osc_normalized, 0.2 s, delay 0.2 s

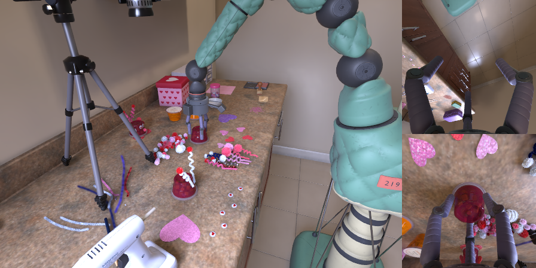R 122 -680 33, 0 0 -100, 78 63 0, 62. L 491 -63 292, 0 0 -100, 0 100 0, 102. Camera 877 -346 482, -80 -35 -48, -38 93 -4

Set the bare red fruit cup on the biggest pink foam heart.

[0.139, 0.115, 0.139, 0.000, 0.000, 0.000, -0.14, -0.001, 0.002, 0.000, 0.000, 0.000, 0.000, -1.00]
